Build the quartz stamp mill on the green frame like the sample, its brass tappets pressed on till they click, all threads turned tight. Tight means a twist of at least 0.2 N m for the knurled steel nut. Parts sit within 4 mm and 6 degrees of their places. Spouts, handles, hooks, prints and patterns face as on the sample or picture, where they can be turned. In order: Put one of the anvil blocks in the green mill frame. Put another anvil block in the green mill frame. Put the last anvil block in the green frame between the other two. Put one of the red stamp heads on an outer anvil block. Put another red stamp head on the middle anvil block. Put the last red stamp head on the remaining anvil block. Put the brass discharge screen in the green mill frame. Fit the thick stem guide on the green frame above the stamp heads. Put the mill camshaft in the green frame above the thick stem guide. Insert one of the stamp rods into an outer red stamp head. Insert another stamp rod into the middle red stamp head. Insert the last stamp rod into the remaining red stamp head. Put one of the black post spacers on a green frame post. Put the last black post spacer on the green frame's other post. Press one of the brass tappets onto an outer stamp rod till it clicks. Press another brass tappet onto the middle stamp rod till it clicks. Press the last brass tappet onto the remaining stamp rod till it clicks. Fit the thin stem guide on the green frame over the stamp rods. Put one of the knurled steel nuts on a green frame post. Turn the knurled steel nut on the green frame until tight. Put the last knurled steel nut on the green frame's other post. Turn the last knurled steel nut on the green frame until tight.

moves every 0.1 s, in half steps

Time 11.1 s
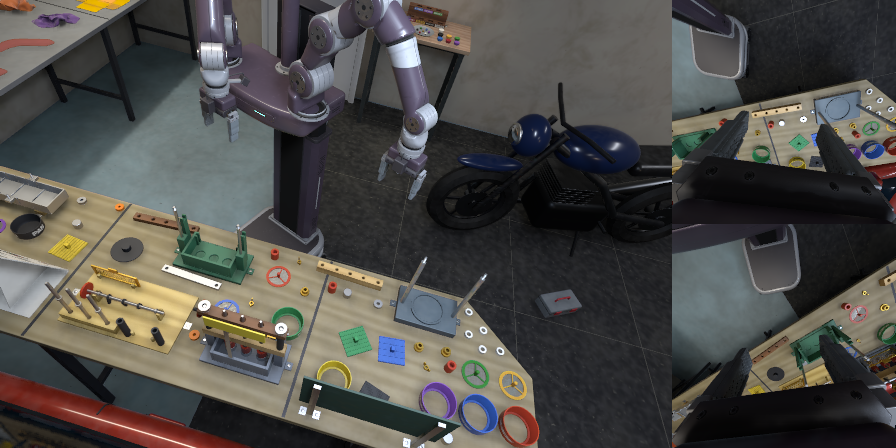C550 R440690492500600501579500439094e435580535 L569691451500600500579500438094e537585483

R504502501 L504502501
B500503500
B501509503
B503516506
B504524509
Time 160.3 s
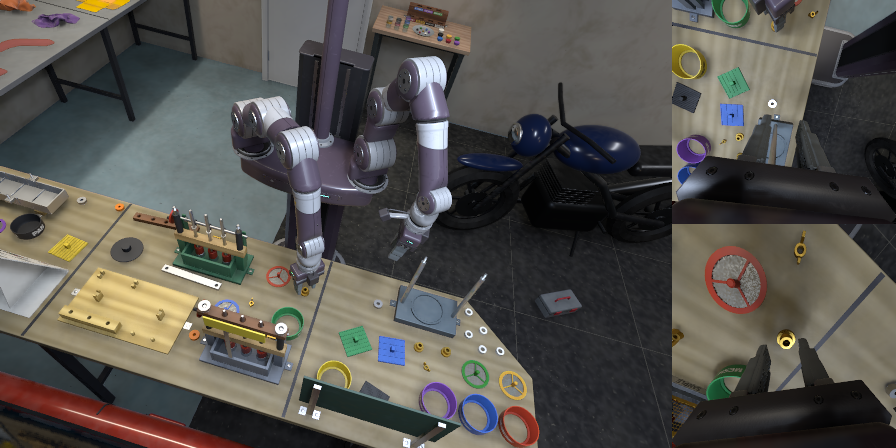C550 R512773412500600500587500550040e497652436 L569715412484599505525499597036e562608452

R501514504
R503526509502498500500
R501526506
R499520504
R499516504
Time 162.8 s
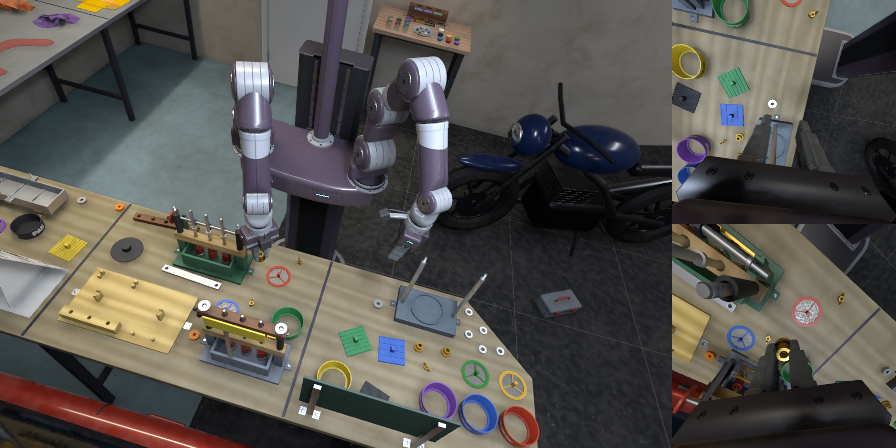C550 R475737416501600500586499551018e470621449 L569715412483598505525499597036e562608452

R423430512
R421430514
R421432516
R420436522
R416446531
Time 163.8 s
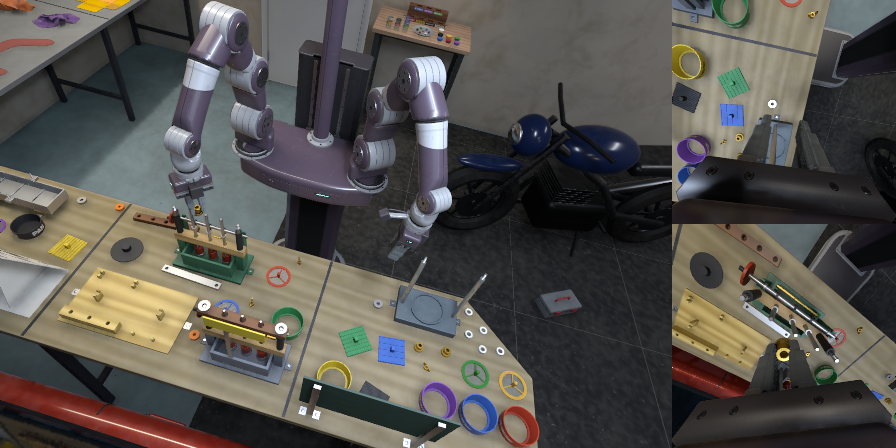C550 R430713433501600499586500551018e451606477 L569715412483598505525499597036e562608452

R449516541
R468520525
R486514512
hold
hold
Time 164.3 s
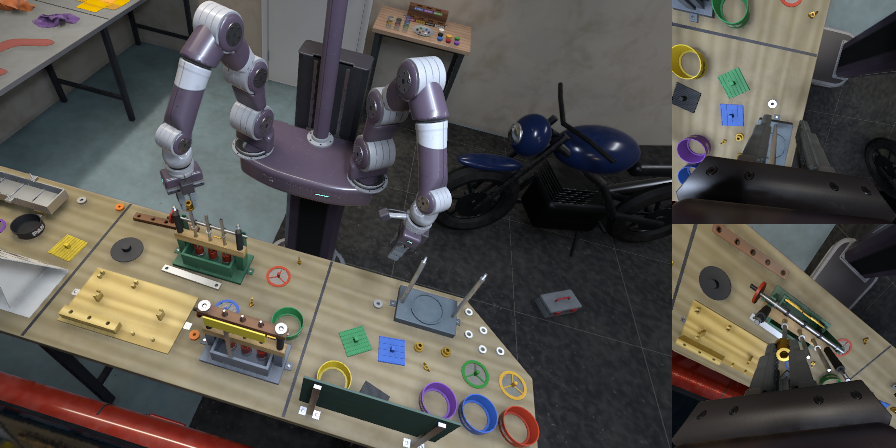C550 R424716438500600500586500551018e448606478 L569715412484599505525499597036e562608452

hold
R500512502
R499522504500500498500
R500524502
R502524500
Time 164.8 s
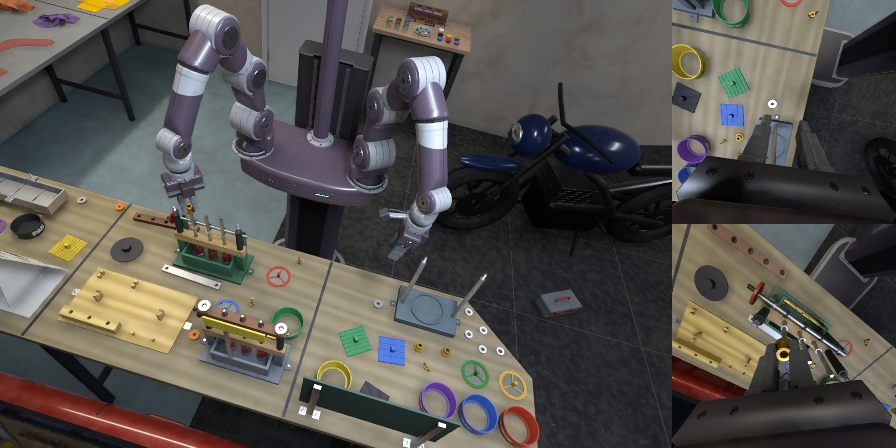C550 R424720438501600500586499551018e446608475 L569715412484599505525499597036e562608452

R502530502498500500500
R500538502
R500546502
R500550502
R500548502
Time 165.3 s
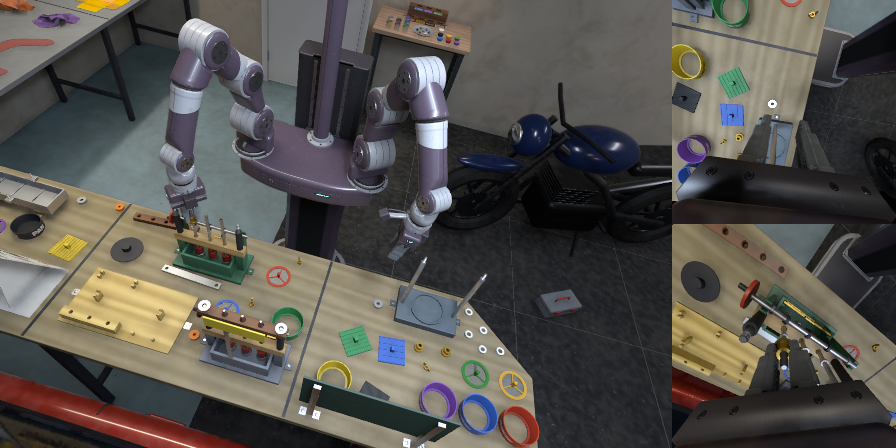C550 R424730438501600500586499551018e441613468 L569715412484599505525499597036e562608452

R502542502
R502530502
R500522500
R502520502
R502518502
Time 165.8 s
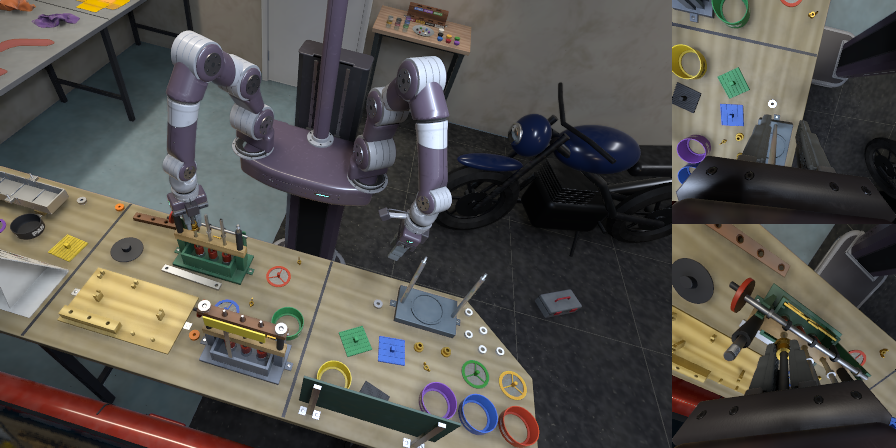C550 R425738438501600500586500551018e438617462 L569715412484599505525499597036e562608452

R500520502
R500526502
R500528502
hold
hold
R500516502 L498512477500498498500
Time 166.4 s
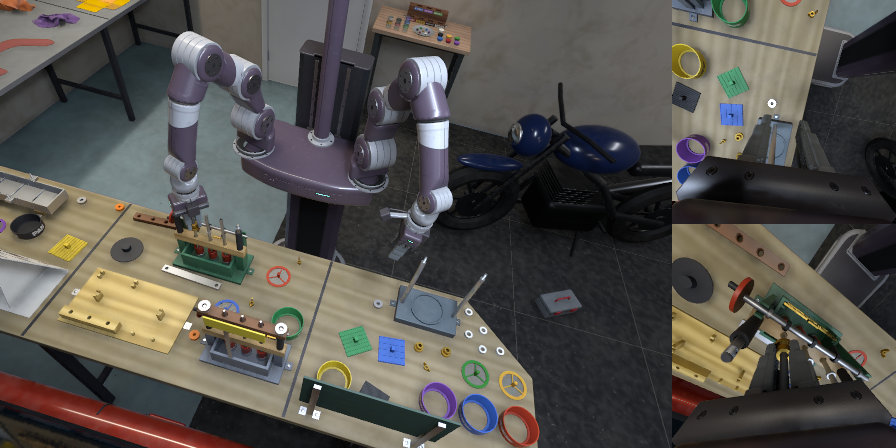C550 R425739438501600499586500551018e438618462 L569715412483598505525500597036e562608452

R500510502 L500524451500496498500
R498506502 L503538430
R500504502502500498512 L509548416498496500500
L514556413498496500500
R500500502 L521562416498496500500
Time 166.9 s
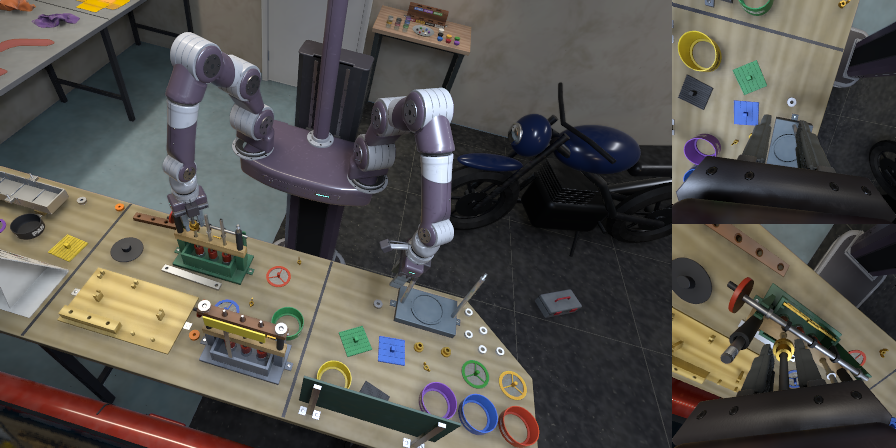C550 R425739438502600500586499551030e438618462 L571726393484599505522498597036e566618433

R499484504 L534572428497494504500
R498470510 L546578440497492506504
R493468529502502502500 L556582454497490506500
R486472550504504503500 L561586463499488506500
R474472573 L562588469499486504500
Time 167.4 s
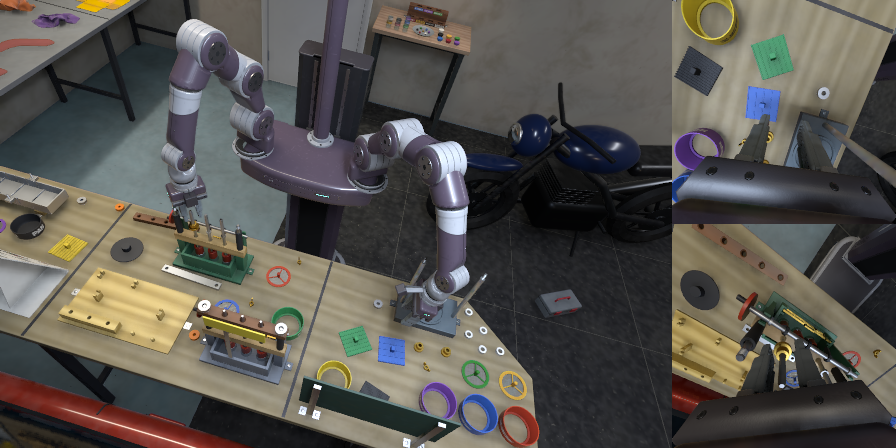C550 R423732444500600501587499550030e440613469 L583747377478598505515499599040e579639416

R466476588502502502500 L559588473497484504500
R452492588500500500500 L556584477497484504500
R441508578496498497500 L550578478498486502500
R433524566 L535564485498488502500
R430532556500498502500 L520544491498490502500
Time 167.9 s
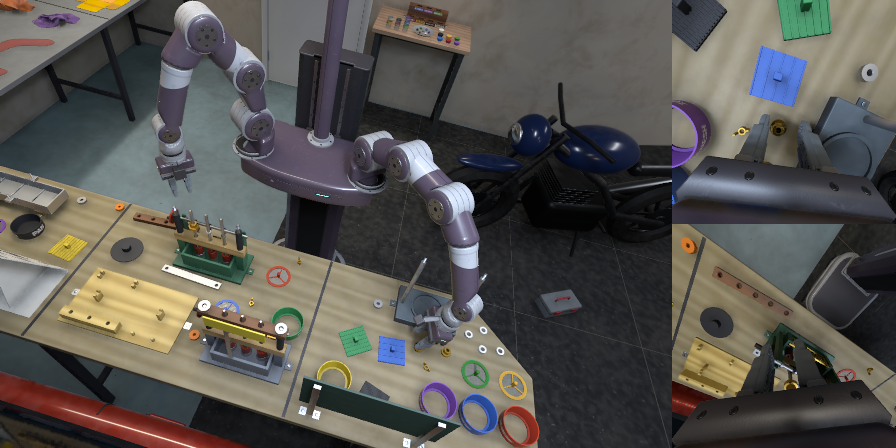C550 R410730464502600498587500550030e434611482 L597768370474596502502499600040e590662410

R442530546502498502500 L511524498
R463520531504498503500
R481512517
hold
R498502502 L500502500
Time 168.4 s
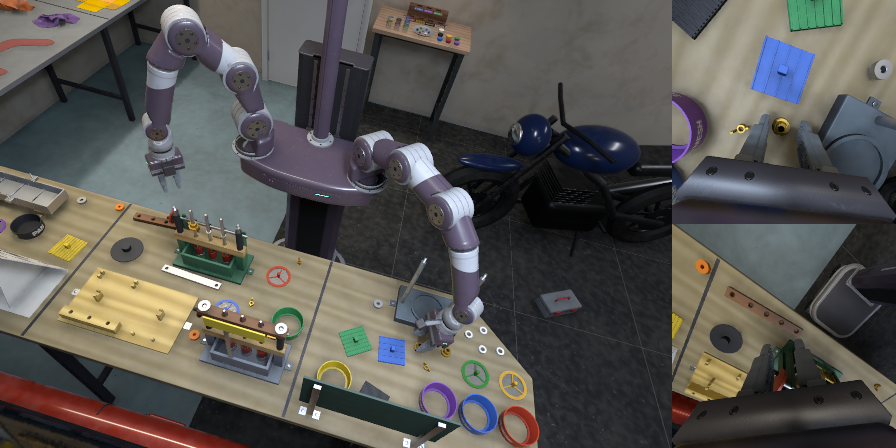C550 R401735471501600499586500551030e426614484 L598771370474596500499499600040e591665410

hold
hold
hold
L500500502
L497500504
hold
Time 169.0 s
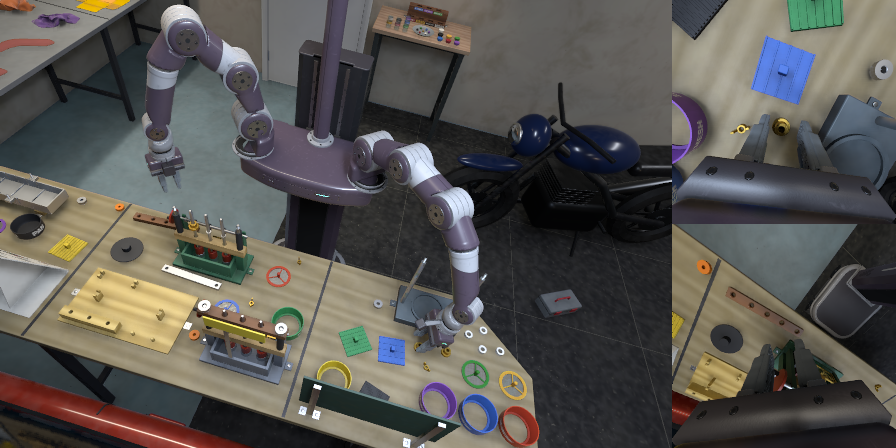C550 R401735471500600499586500551030e426614484 L598771370474596500499499600040e591665410

L500500502
hold
hold
L502516498
L502530498498502500500
L502528498
